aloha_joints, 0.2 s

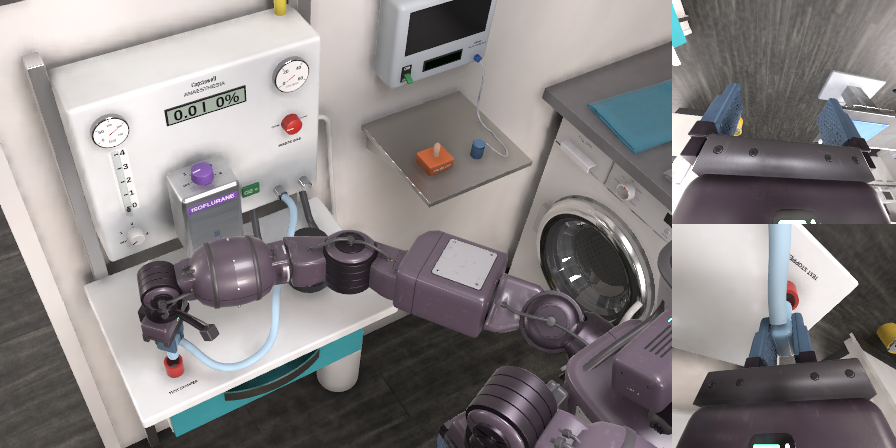R joints 75 73 -47 44 -97 91 -147, 716 -641 108, 1 1 -100, 72 70 1, 21. L joints 155 46 -91 80 -42 102 -111, 529 -16 526, 0 0 -100, 0 100 0, 94. Torso joints 177. Camera 875 187 1364, -35 -56 -75, -87 50 4
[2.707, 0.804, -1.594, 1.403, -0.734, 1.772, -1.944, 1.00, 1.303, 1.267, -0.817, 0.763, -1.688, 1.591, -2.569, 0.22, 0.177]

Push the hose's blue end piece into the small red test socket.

[2.706, 0.804, -1.594, 1.402, -0.734, 1.772, -1.945, 1.00, 1.289, 1.244, -0.824, 0.751, -1.693, 1.567, -2.569, 0.00, 0.177]
